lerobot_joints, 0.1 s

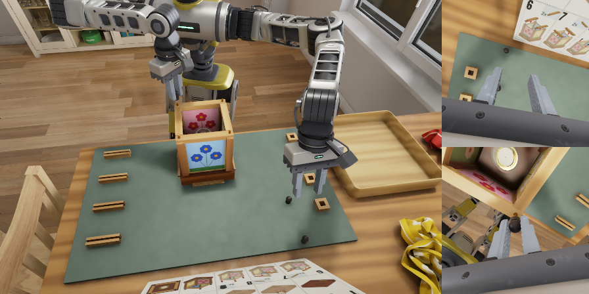R joints 112 6 -90 91 -68 92 20, 368 52 265, 0 0 -100, 91 -41 0, 17. L joints 113 50 -116 62 -83 73 33, 590 444 219, 29 12 -95, 40 -91 0, 41. Torso joints 412. Base. Camera 942 319 732, -64 -15 -75, -22 98 0
{"right_j1.pos": 111.9, "right_j2.pos": 6.0, "right_j3.pos": -89.9, "right_j4.pos": 91.2, "right_j5.pos": -68.3, "right_j6.pos": 91.8, "right_j7.pos": 19.6, "right_grip.pos": 16, "left_j1.pos": 112.5, "left_j2.pos": 50.3, "left_j3.pos": -116.5, "left_j4.pos": 61.7, "left_j5.pos": -83.2, "left_j6.pos": 73.5, "left_j7.pos": 33.4, "left_grip.pos": 37, "t1.pos": 412.1, "forward.pos": 0.0, "left.pos": 0.0, "turn_left.pos": 0.0}

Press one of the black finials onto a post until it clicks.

{"right_j1.pos": 111.9, "right_j2.pos": 6.0, "right_j3.pos": -89.9, "right_j4.pos": 91.1, "right_j5.pos": -68.3, "right_j6.pos": 91.8, "right_j7.pos": 19.5, "right_grip.pos": 1, "left_j1.pos": 104.8, "left_j2.pos": 46.4, "left_j3.pos": -116.8, "left_j4.pos": 51.9, "left_j5.pos": -83.5, "left_j6.pos": 68.1, "left_j7.pos": 36.3, "left_grip.pos": 37, "t1.pos": 412.0, "forward.pos": 0.0, "left.pos": 0.0, "turn_left.pos": 0.0}
